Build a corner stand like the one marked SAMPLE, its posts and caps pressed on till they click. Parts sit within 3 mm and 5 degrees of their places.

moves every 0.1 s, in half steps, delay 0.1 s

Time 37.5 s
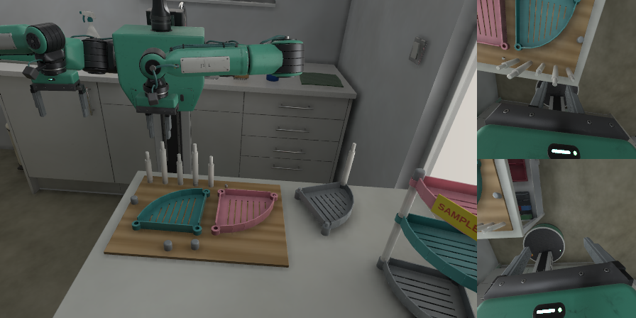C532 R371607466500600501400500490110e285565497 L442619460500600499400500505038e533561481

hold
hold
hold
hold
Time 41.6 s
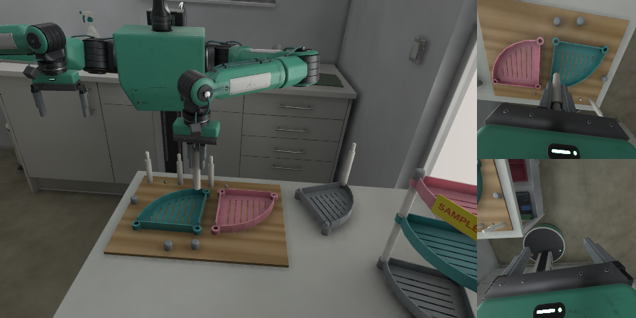C532 R372607466500600501400500490110e285565497 L475622425499600499400499510017e546567487

L591494444498508498500
L595494454498508500500
L600496463500510500500e517502513
L602498473500510500500
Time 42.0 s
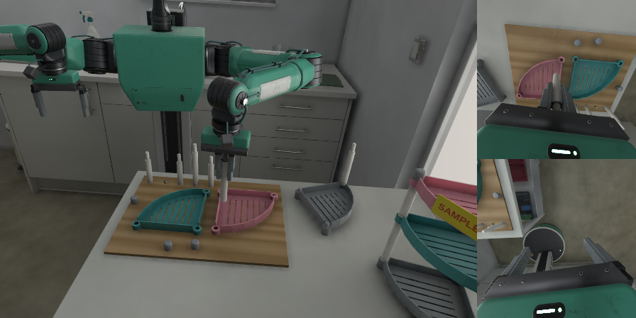C532 R372607466500600501400500490110e285565497 L495620412499600499401499516017e549570489

L603498485498510498500
L606500493498510498500
L606502501500510500500
L607504505500510500500e528506524
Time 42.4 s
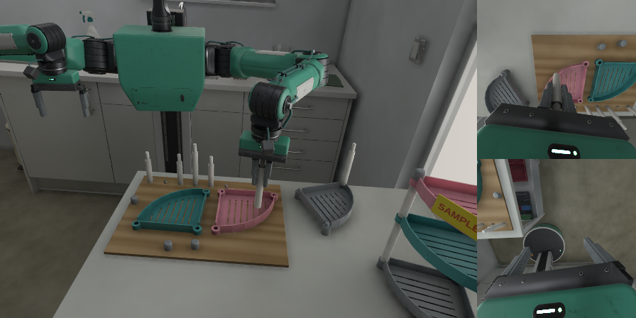C532 R372607466500600501400500490110e285565497 L521620408499600499403500524017e558572496

L607504509500510500500e528504528
L605504513500510498500e526508526
L605510515500510498500e524510525
L603514511500510500500e517512517
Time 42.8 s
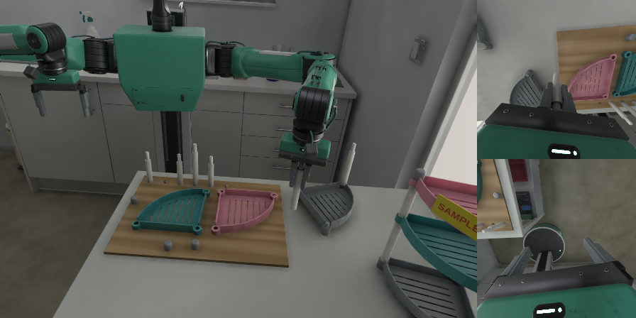C532 R372607466500600501400500490110e285565497 L541622410499600499405500531017e563572501

L595520506500510500500e511516511
L580526503500508498500e504516504
L548532501e500516500
L518532501500502500500e496516494
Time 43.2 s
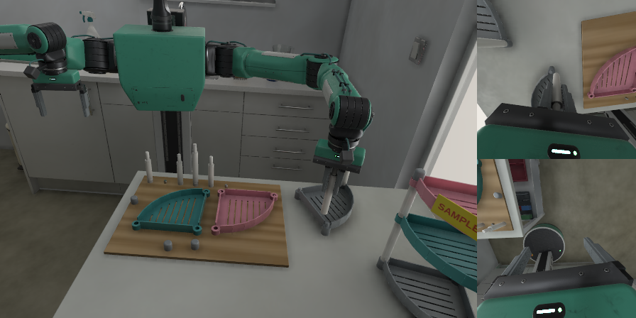C532 R372607466500600501400500490110e285565497 L564628411499600499407500538017e567576505

L504518502
hold
hold
hold
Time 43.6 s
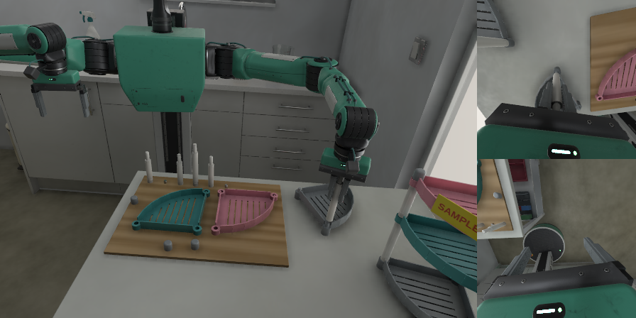C532 R372607466500600501400500490110e285566497 L565631411499600499408499539017e566577505

hold
hold
L496498502
L494498502
hold
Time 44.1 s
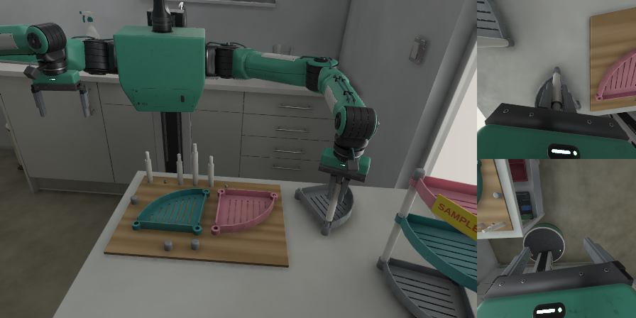C532 R372607466500600501400500490110e285566497 L565631411499600499408499539017e566577505

hold
hold
L498504500
L498510498
L498512500
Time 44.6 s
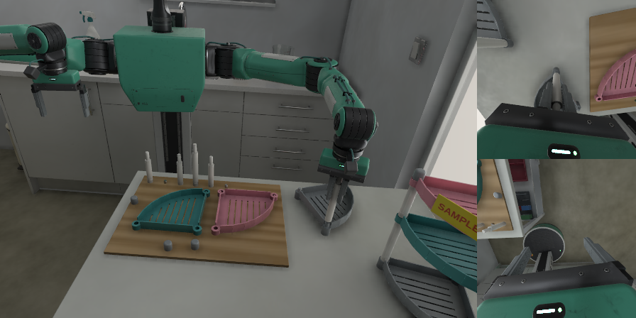C532 R372607466500600501400500490110e285566497 L564633410499600499408499539017e566578504

L498512502
L500510504
L500508502
L498506502498500500500
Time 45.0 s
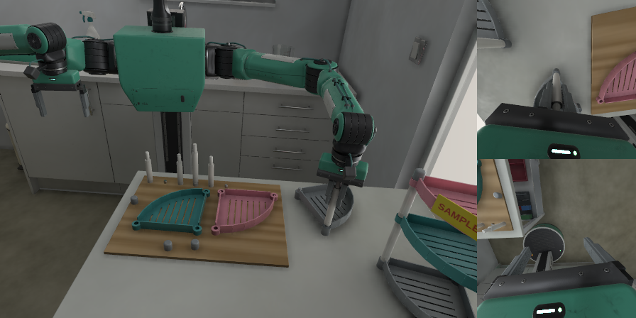C532 R372607466500600501400500490110e285566497 L564635411499600499408499539017e566579505

L498500502
hold
hold
L500508502
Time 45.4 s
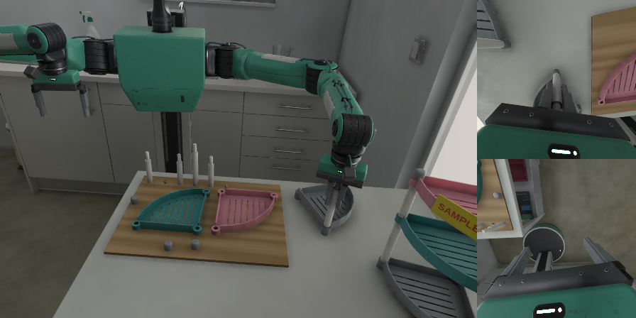C532 R372607466500600501400500490110e285566497 L564636411499600499408500539017e567579505

L500520502
L498524502
L498532502
hold
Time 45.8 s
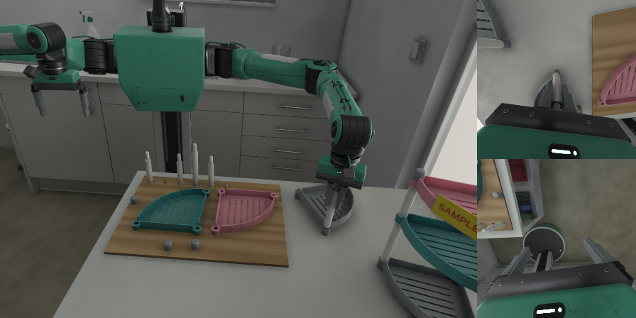C532 R371607467501600500400501490110e285565497 L564637411500600498408501538017e566580505

L500530502
L500518502
L500504502
L500494502
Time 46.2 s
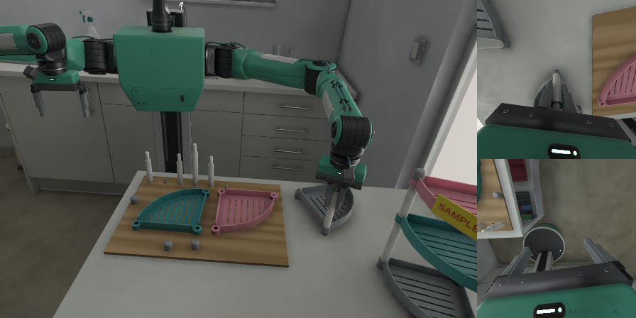C532 R372607466500600501400500490110e285566497 L564637410499600499408500539017e566580504

L500484502
L498482504
hold
hold
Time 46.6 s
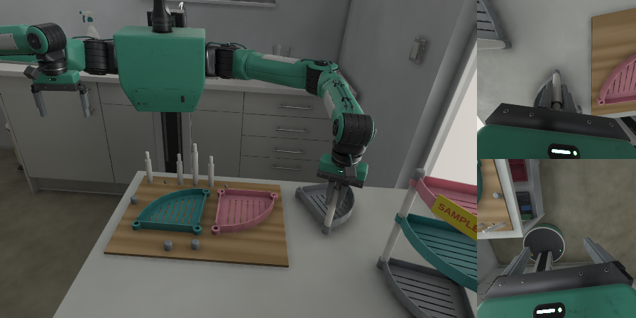C532 R372607466500600501400500490110e285566497 L564635410499600498408500539017e567580505

hold
L500502502
L498506502
L498508502502500498500
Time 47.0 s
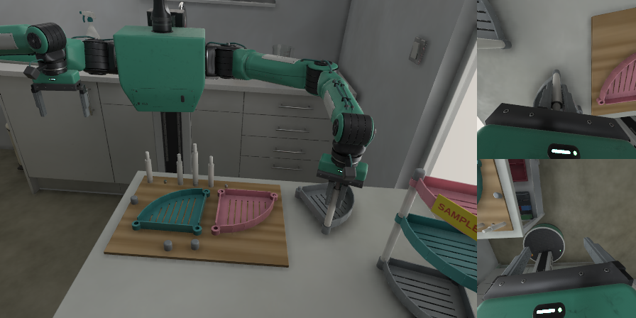C532 R372607466500600501400500490110e285566497 L564636410499600498408500539017e567580505

L498506504502500498521e493498492
Le493494490
hold
hold
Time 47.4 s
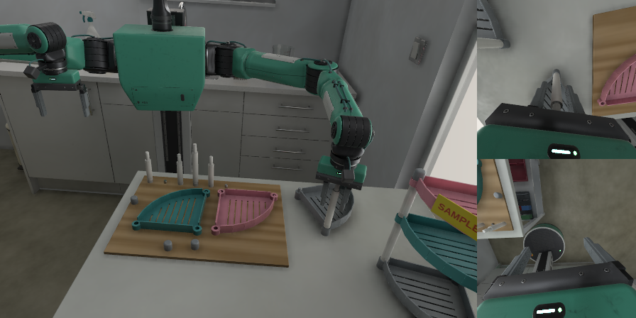C532 R372607466500600501400500490110e285565497 L564637411500600499408500539038e567579505

hold
L500498502
hold
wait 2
L498474502
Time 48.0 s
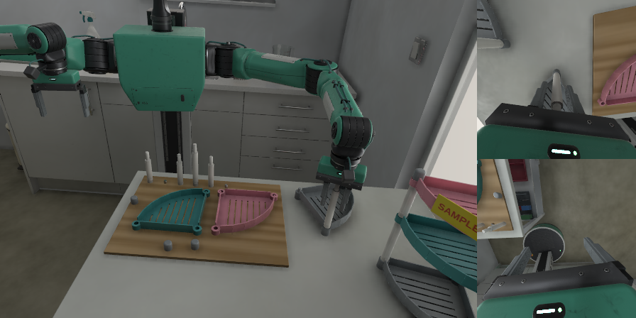C532 R372607466500600501400500490110e285565497 L564637410500600499408500539038e566579505

L498446502
L498418502
L498404502
L492410505
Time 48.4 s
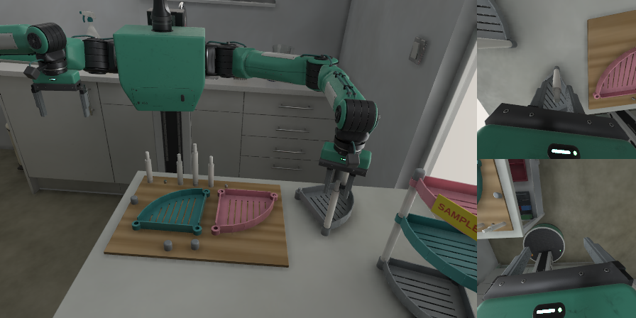C532 R372607466500600501400500490110e285565497 L564624411500600499408500539038e566576505

L481426511500498500500e492464497
L456446525500496500500
L428460539500492500500
L409474548500490502500
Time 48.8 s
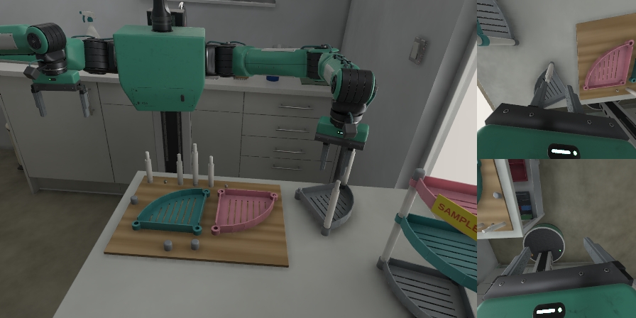C532 R372607466500600501400500490110e285565497 L555609415500600499407500536038e567568508

L401482553500490502500
L401486553500490500500e507492512
L401490553500490500500e502488506
L399494553500490502500e498492498
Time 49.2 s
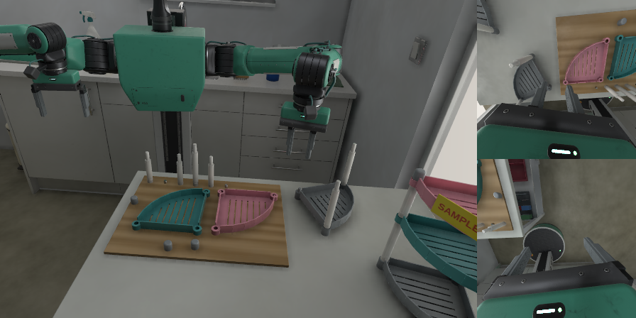C532 R372607466500600501400500490110e285565497 L534607426500600498404501528038e570566512

L401496553500490502500e496494496
L399498553502490502500e491494491
L399500553502490502500e487492485
L399502551500490500500
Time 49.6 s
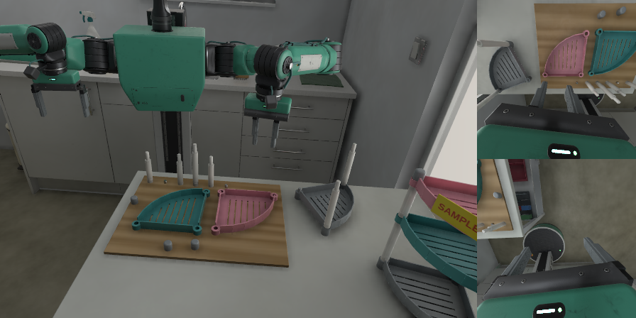C532 R372607466500600501400500490110e285565497 L512606437500600498402500521038e568564511

L399504553500490500500
L399506553500490502500
L401510553500488502500e470488468
L401514553500490502500e466486464
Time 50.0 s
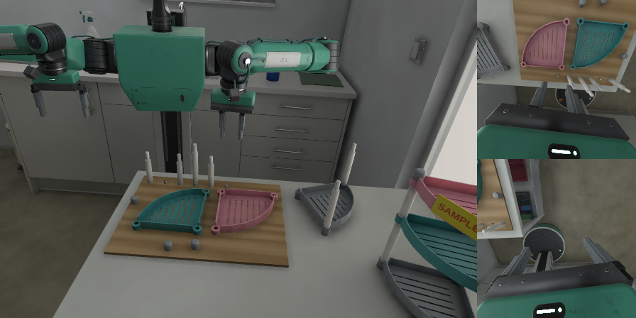C532 R372607466500600501400500490110e285565497 L493608446500600498401500514038e565563507

L403516552500490502500e461486462
L411524548500490502500
L425532541500492500500
L454538525
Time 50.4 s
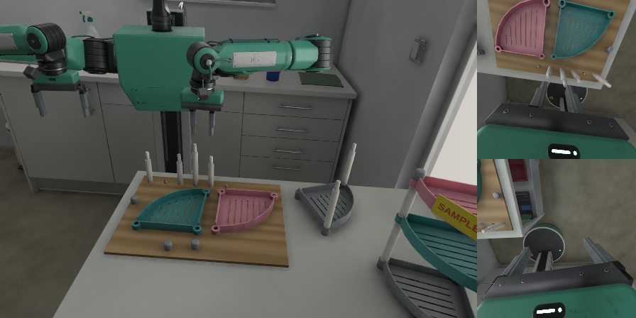C532 R371607466500600501400500490110e285565497 L472613456500600498400500506038e557560499

L479536513502498502500
L496522506
hold
hold
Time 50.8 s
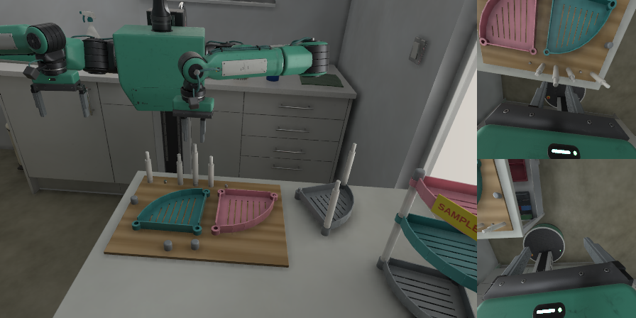C532 R372607466500600501400500490110e285565497 L468619459500600499400500505038e554562495

hold
hold
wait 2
L504500502
hold
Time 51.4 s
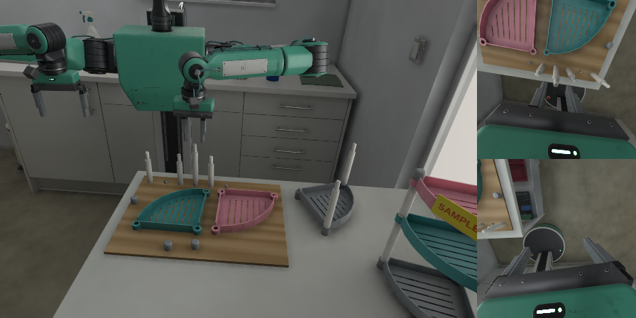C532 R372607466500600501400500490110e285565497 L468619459499600499400499505038e554563495

hold
hold
L500518502
L500542502
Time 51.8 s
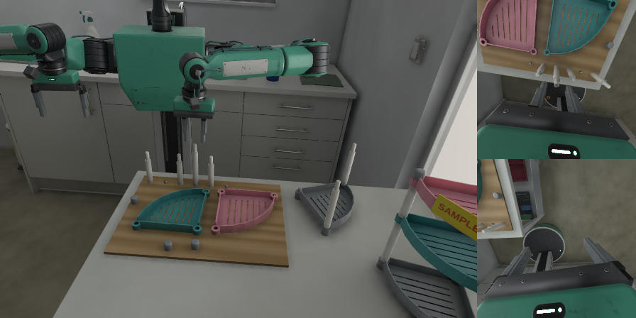C532 R372607466500600501400500490110e285565497 L468621458499600499400499505038e554563495

L500562504
L502572502e495528490
L502570502e497526492
L500560504498500500500e497530492
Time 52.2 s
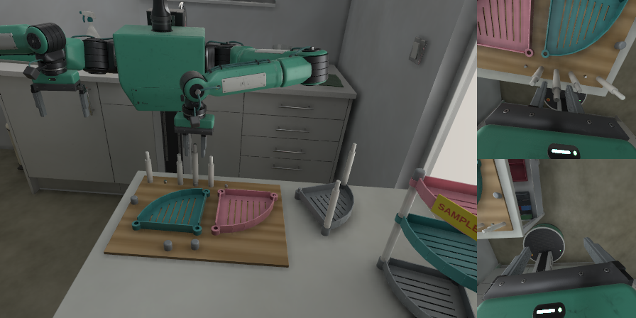C532 R372607466500600501400500490110e285565497 L468635458500600499400500505038e554570493

L500542504
L500524502
L500510502
hold
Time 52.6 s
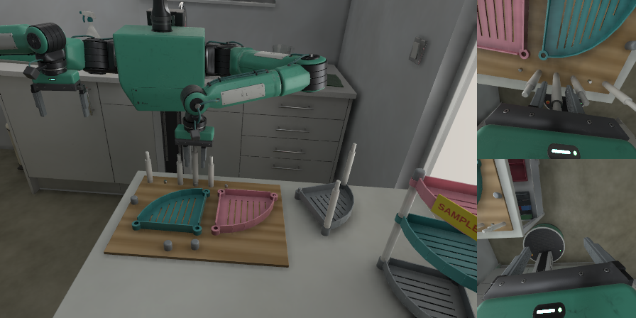C532 R372607466500600501400500490110e285565497 L468642459500600498400500505038e554573492

hold
L502498502500500500462
hold
hold
L500498502
